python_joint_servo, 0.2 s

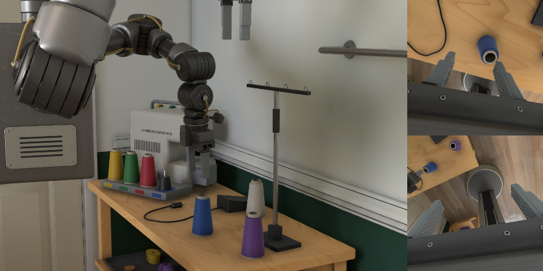R joints 158 -11 -135 83 -27 72 -160, 456 26 539, 0 0 -100, 0 -100 0, 110. L joints 106 47 -120 120 -72 -3 -5, 458 341 170, 6 7 -100, 25 -97 -5, 63. Torso joints 788. Base. Camera 39 -1218 544, 26 95 -17, 96 -27 0
right.servo_j([2.760, -0.191, -2.359, 1.449, -0.466, 1.258, -2.796])
right.gripper.move(0.110)
left.servo_j([1.856, 0.813, -2.091, 2.090, -1.252, -0.057, -0.086])
left.gripper.move(0.063)
torso.move(0.788)
base.move(0.000, 0.000, 0.000)

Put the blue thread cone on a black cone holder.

right.servo_j([2.761, -0.192, -2.357, 1.449, -0.466, 1.259, -2.794])
left.servo_j([1.787, 0.766, -2.069, 2.026, -1.196, -0.019, -0.157])
